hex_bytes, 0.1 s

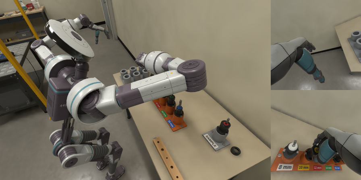R 112 752 906, 0 100 0, 100 0 4, 41, tips 17 26 153, 35 86 155, 8 89 155. L -394 586 1424, 0 100 0, -75 0 -66, 119, tips 22 14 152, 30 -130 154, 6 -130 154. Camera 916, -7 68 73, 99 10 0

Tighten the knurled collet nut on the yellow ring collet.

7FF7FE7ED800800800A6B80080080080080080080481A802801800800800800800000800800800800800800800800800
